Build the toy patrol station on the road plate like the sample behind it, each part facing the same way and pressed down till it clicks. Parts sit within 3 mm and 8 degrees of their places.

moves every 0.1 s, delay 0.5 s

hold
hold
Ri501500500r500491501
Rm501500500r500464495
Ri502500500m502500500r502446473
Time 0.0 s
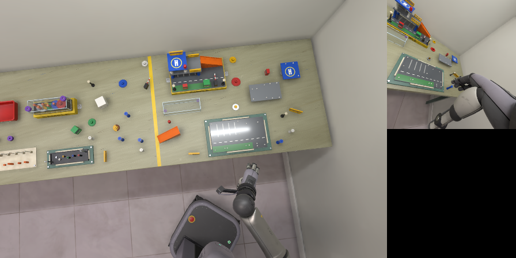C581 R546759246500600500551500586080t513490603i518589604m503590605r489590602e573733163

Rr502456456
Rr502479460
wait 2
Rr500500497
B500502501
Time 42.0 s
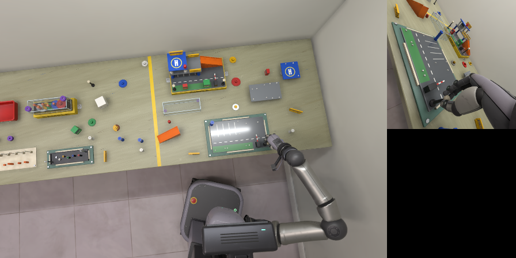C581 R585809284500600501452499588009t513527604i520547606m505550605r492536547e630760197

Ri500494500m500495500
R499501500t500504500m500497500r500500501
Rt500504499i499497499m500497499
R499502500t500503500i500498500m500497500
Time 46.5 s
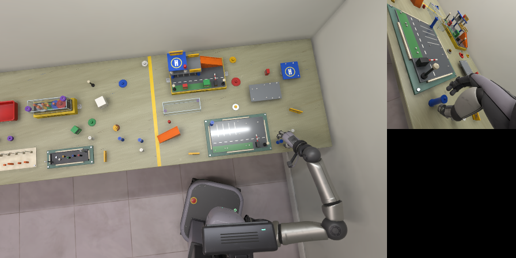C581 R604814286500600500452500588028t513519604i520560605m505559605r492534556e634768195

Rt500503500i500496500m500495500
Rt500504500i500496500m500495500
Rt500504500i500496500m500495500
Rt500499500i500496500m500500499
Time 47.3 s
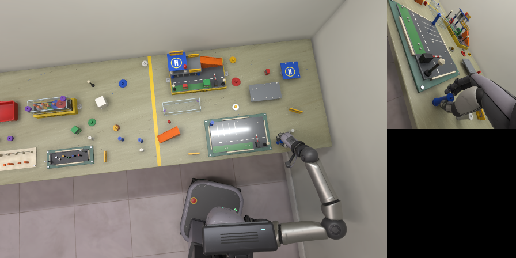C581 R604817286500600500452500588010t513526605i520550605m505549606r492534556e635769195

R498488501t500508498i499499499m500497499r500500499
R494476503m500498499r500500497
R482465509m500498499
R468461515i499496499m500497499
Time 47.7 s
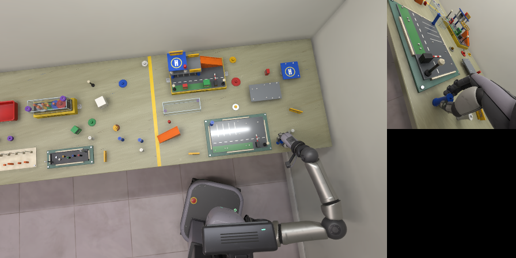C581 R604817286500600500452500588010t513525605i520547605m505549605r492534556e635769195

R455466522501500500500t501506498i499496498r500500498
R447474526m500495498r500500498
R443483529502500500500t501507498i500498499r500500498e470476536
R441489529m499494498r500500498e467480537
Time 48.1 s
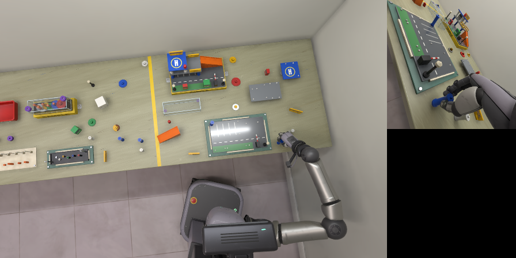C581 R603812287500600500452500588008t513527604i520547606m505549605r492534554e633766197

R440493529e465484538
R440497529502500500500t499506499m499493497r500501498
R441503529t499507498r500501498
R445511527502500500500t499508498i499498500
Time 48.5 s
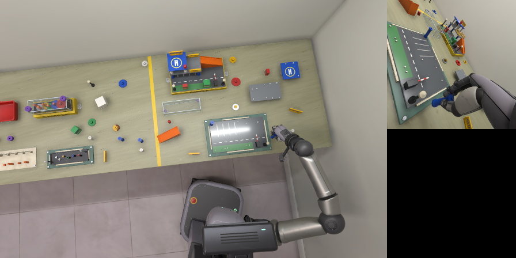C581 R587801295500600501452500588005t513528604i519544604m506549605r492534551e624755207

R458520520t499509497i499498499r500501498
R473525513i499497499m500492496
R487524506t498509497r500501499
R495518502
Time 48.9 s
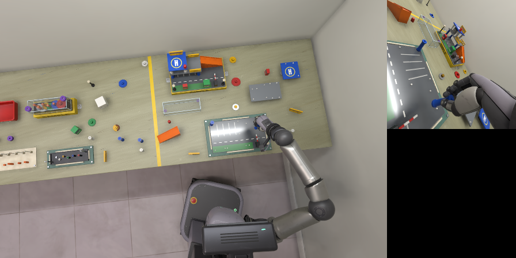C581 R566799306501600502452498588005t514529604i519543604m505549605r492534549e610750221

R498511500
R499506499
R500503499
hold
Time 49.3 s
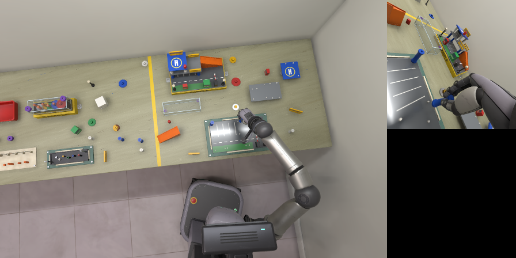C581 R552806313501600503452497588004t514529604i519542604m505549605r491536547e601750229

hold
hold
R498501498503500498500
R498503497505500496500e496494497
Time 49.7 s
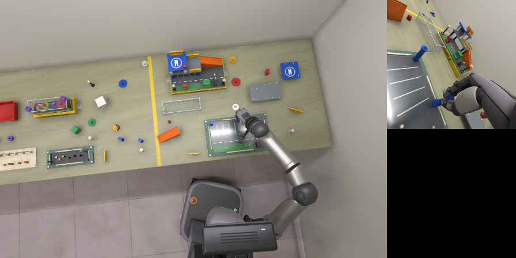C581 R552810314500600504452497588003t514529604i519542604m505549605r491536547e601751230

R498505497
R498506499
R499505500t497509497i500499499
R499504500
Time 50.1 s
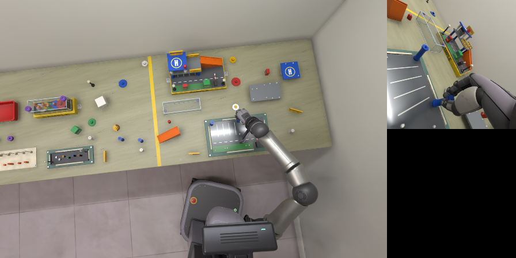C581 R552811314500600504452497588003t514529604i519542604m505549605r491536547e601751230

hold
hold
hold
R499500500t498506498m500493497
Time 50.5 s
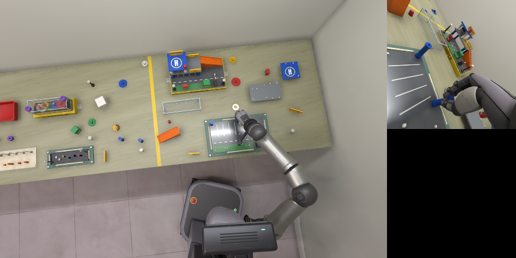C581 R552813313504600508452495587003t513529604i519542604m505549605r491536547e600749229

R499499500t499502499m500498499
Rt500499500i500501500m500501500
R500497500499500500500t500498500i500503500m500502500
R501491500496500502500t500497500i500504500m500503500
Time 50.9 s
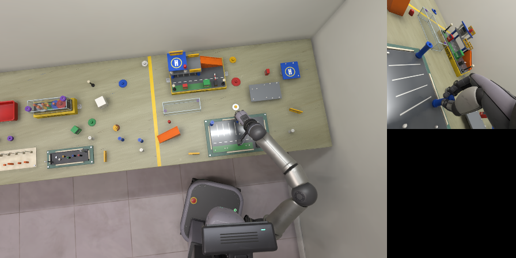C581 R551813313504600508452495587003t513529604i519542603m505549605r491536547e600749229

R502485501493500503500t500496500i500505501m500504500
R503484501493500503500t500493501i501512502m500508500r500499504
R502487500t500504501i501502502m501495500r500498509
Rm501495500
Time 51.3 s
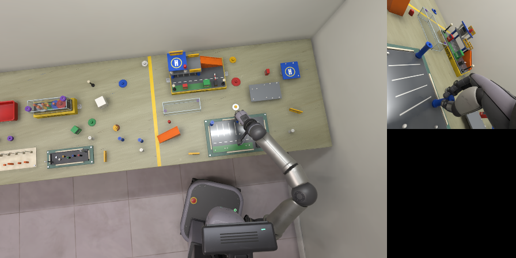C581 R551813313504600507452495587006t513527604i519543603m505551606r491536547e600749229

Rt500507500
R499500500t500504499m500498499
R499501500t501508498i500497499m499496499r500500499
R499502500t500503499i500499499m500498499r500499500
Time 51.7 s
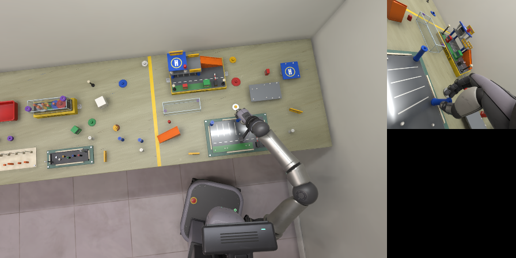C581 R552808313501600500452500588018t513523605i519552605m505556606r492535551e602751230

R499502499t500505498i500497499m500497499r500500499
R499505499t500507498i499496499m500497499r500500497
R500508499t501508497i499496499m499496498r500500497
R500510500
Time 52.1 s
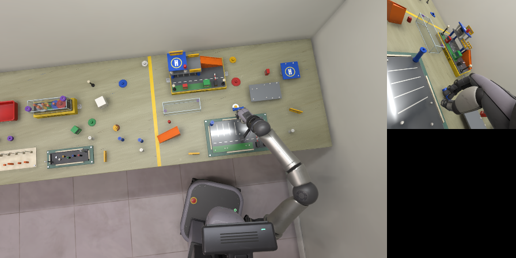C581 R553808313500600500452500588006t513530604i520547605m506549605r492534556e602751230

R500510500t500495502i501503501m500502501r500500503
R500508500
R500506499
Ri500501500
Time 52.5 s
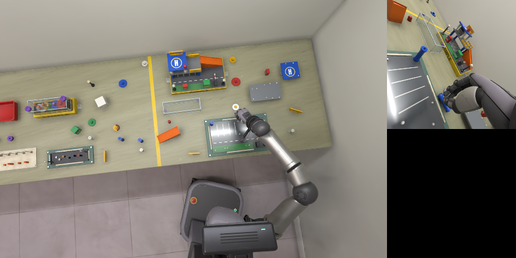C581 R552810313500600500452500588000t513537602i519544604m505545604r492534553e602752231

hold
hold
hold
Rt500495500i500505500m500505500
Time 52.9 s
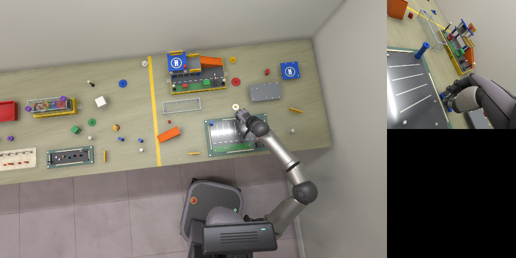C581 R553813314501600500452500588001t513533604i520547605m505547605r492534555e602753231

Rt500487500i500513500m500513500
Ri500512500
hold
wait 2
R499498500
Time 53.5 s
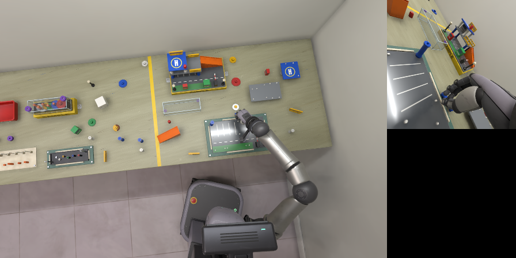C581 R553813313501600500452500588004t513531604i520548605m505548605r491534556e602753231

R499492499
R499485499t500498500i500501500m500501500
R500480499
R500480500
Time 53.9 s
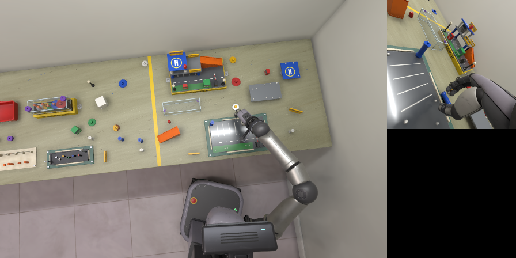C581 R553813313501600500452500588028t513520604i520560605m505560605r491534556e602753231

R500487500
hold
R499498499
hold
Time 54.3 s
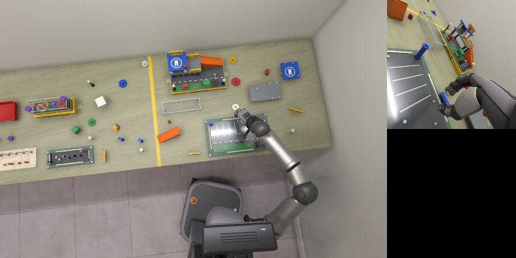C581 R553810313500600500452500588029t513519604i520560605m505560605r491534556e602752231

hold
Ri500501500
Rt500497501i499505501m500497499
Rt500488502i498514502m499486490
